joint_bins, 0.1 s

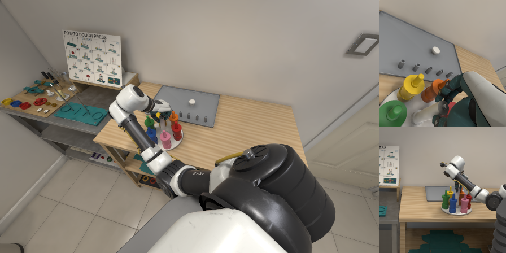R joints 31 -7 90 -49 -112 69, 480 -290 143, 1 -1 -100, 4 -100 1, 19, tips 14 27 124, 24 62 126, 6 61 126, -10 42 56, -22 42 51. Torso joints 400. Base. Head -44 50. Camera 52 -58 648, 45 -45 -77, -70 -72 1

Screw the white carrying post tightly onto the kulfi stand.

121 129 142 136 140 100 66 128 126 128 128 130 128 128 130 128 128 128 128 128 128 128 128 128 128 128 128 128
